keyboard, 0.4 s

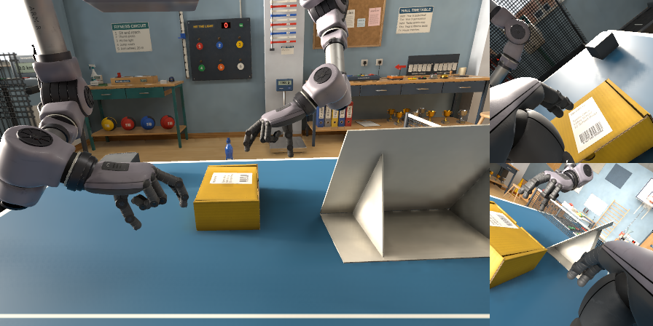R -173 269 483, 35 93 14, 89 -37 25, 80, tips 15 -1 124, 25 94 126, 5 94 125, -11 40 66, -27 38 59. L 56 241 746, -21 98 1, 98 21 -3, 96, tips 15 12 123, 26 -105 124, 5 -106 125, -11 -40 66, -27 -38 59. Base. Camera 401, -1 35 94, 100 4 0

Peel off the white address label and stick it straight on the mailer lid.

esc
